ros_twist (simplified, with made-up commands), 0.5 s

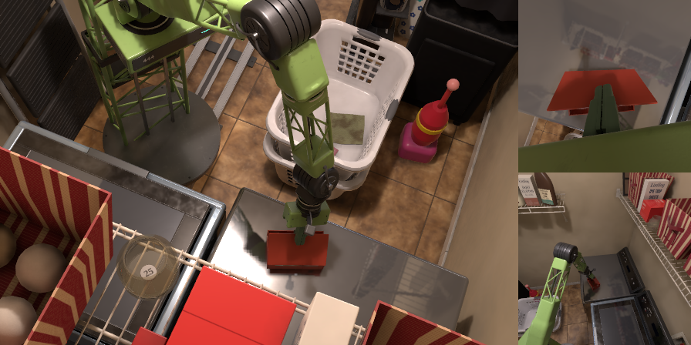R 870 7 106, 33 -33 -88, -37 -91 20, 0. Base. Camera 1232 -455 1801, -32 26 -91, 54 84 5

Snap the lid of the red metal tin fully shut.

twist: {linear: {x: -0.054, y: 0.036, z: -0.094}, angular: {x: 0.03, y: 0.02, z: -0.03}}
gripper: {position: 0.000}
cmd_vel: {linear: {x: 0.000, y: 0.000}, angular: {z: 0.000}}
